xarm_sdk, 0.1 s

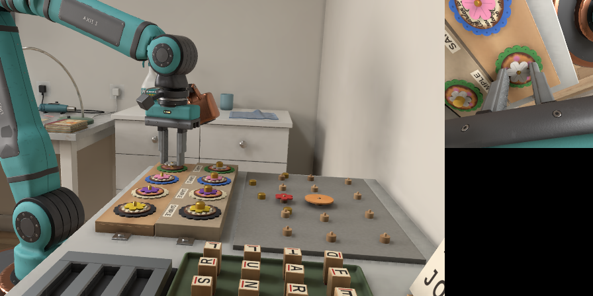R 421 -9 41, 0 0 -100, -100 1 0, 29. Camera 847 -838 264, -34 92 -21, 93 36 3
arm.set_servo_cartesian([420.9, -8.8, 40.9, -179.9, 0.1, -90.3])
arm.set_gripper_position(227)

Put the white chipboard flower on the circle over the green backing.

arm.set_servo_cartesian([420.9, -8.8, 37.9, -179.9, 0.1, -90.3])
arm.set_gripper_position(189)
